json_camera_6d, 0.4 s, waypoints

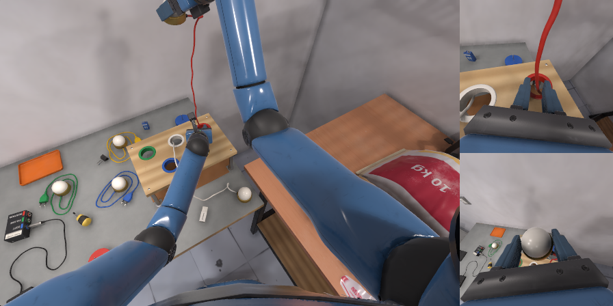R -147 -373 585, -65 -12 75, 63 -64 44, 61. L -121 -101 941, -7 -40 92, 100 -7 5, 26. Base. Head -8 55. Camera 1733, 0 -57 -82
{"right": {"position": [-0.147, -0.373, 0.585], "rotation": [-0.425, -0.762, -0.488, 0.631, -0.636, 0.443], "gripper": 0.061}, "left": {"position": [-0.121, -0.101, 0.941], "rotation": [-0.050, -0.916, -0.399, 0.996, -0.074, 0.045], "gripper": 0.026}, "base": [0.000, 0.000, 0.000], "head": [-0.139, 0.959]}

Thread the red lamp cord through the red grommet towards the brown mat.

{"right": {"position": [-0.084, -0.371, 0.629], "rotation": [-0.374, -0.790, -0.486, 0.710, -0.581, 0.398], "gripper": 0.052}, "left": {"position": [-0.143, -0.058, 0.850], "rotation": [-0.077, -0.919, -0.386, 0.991, -0.113, 0.074], "gripper": 0.026}, "base": [0.000, 0.000, 0.000], "head": [-0.139, 0.958]}
